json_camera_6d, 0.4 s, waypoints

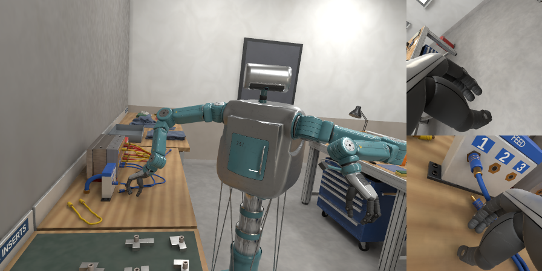R -357 299 1382, -14 98 14, -91 -18 37, 32, tips 16 26 123, 20 72 124, 5 75 124. L 492 259 851, -8 97 21, -50 -23 83, 28, tips 15 -26 125, 21 -68 126, 4 -68 125. Base. Camera 633, 8 -97 -22
{"right": {"position": [-0.357, 0.299, 1.382], "rotation": [-0.389, 0.074, -0.918, -0.911, -0.183, 0.371], "gripper": 0.032, "thumb": [0.016, 0.026, 0.123], "index": [0.020, 0.072, 0.124], "middle": [0.005, 0.075, 0.124]}, "left": {"position": [0.492, 0.259, 0.851], "rotation": [-0.861, 0.039, -0.507, -0.502, -0.226, 0.835], "gripper": 0.028, "thumb": [0.015, -0.026, 0.125], "index": [0.021, -0.068, 0.126], "middle": [0.004, -0.068, 0.125]}, "base": [0.000, 0.000, 0.000]}

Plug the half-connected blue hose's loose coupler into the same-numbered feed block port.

{"right": {"position": [-0.360, 0.303, 1.382], "rotation": [-0.391, 0.072, -0.918, -0.910, -0.179, 0.374], "gripper": 0.000, "thumb": [0.019, 0.064, 0.108], "index": [0.020, 0.047, 0.117], "middle": [0.005, 0.061, 0.121]}, "left": {"position": [0.491, 0.260, 0.851], "rotation": [-0.854, 0.041, -0.519, -0.514, -0.227, 0.827], "gripper": 0.028, "thumb": [0.015, -0.026, 0.125], "index": [0.021, -0.068, 0.126], "middle": [0.004, -0.068, 0.125]}, "base": [0.000, 0.000, 0.001]}
